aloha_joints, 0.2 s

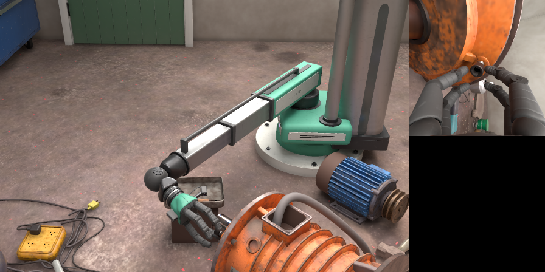R joints -55 216 216 75 -82 -77, 395 914 278, -71 66 -26, -5 31 95, 28, tips 18 -22 147, 18 22 146, -18 22 146, -18 -22 147. Torso joints 11. Camera 349 1907 1184, 6 -86 -51, -100 -6 -1
[-0.967, 0.216, 0.216, 1.307, -1.428, -1.339, 0.23, 0.018, -0.022, 0.147, 0.018, 0.022, 0.146, -0.018, 0.022, 0.146, -0.018, -0.022, 0.147, 0.011]

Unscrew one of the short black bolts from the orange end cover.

[-0.967, 0.215, 0.215, 1.273, -1.430, -0.855, 0.23, 0.018, -0.021, 0.147, 0.018, 0.023, 0.146, -0.018, 0.021, 0.147, -0.018, -0.023, 0.146, 0.011]
